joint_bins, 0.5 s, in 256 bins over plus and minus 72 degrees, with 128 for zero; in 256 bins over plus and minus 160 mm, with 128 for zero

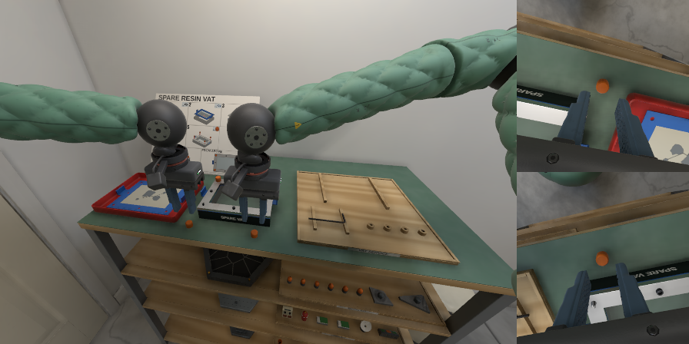R joints 123 36 -105 136 -67 75 -70, 470 -41 66, 0 0 -100, 28 96 0, 30. L joints 122 47 -107 134 110 -80 66, 524 126 66, 0 0 -100, 27 96 0, 30. Torso joints 457. Base. Camera 149 -11 380, 85 -11 -51, -13 -99 0

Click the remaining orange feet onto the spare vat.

123 126 123 130 118 123 132 69 122 127 124 130 119 132 130 69 129 128 128 128
